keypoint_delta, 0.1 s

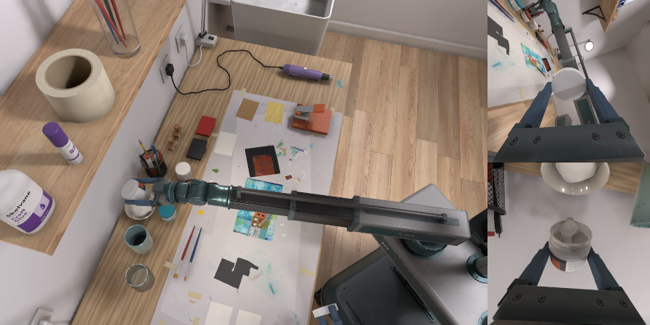R -360 1100 492, -96 26 13, -14 -1 -99, 66. L 229 1036 111, -26 0 97, 25 -97 7, 65. Camera 1252, 1 88 48, 100 -1 0

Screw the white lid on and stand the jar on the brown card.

R489487504492473490495472509 L500500500498510499503490501
